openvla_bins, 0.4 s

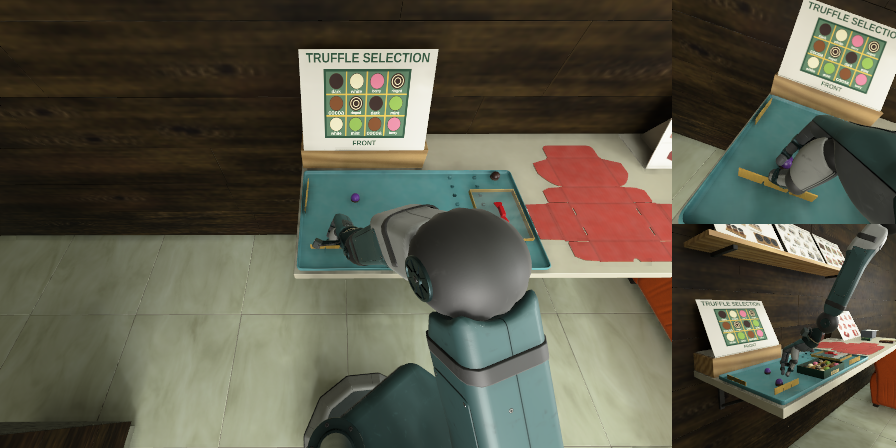R -20 41 828, -39 43 81, 15 -84 52, 1, tips 15 35 124, 16 59 125, 7 44 74. Base. Head 55 58. Camera 797, 0 -53 -85

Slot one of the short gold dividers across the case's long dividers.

126 129 131 129 127 128 4 128 128 128 128 128 128 128 128 128 128 128 128 128 128
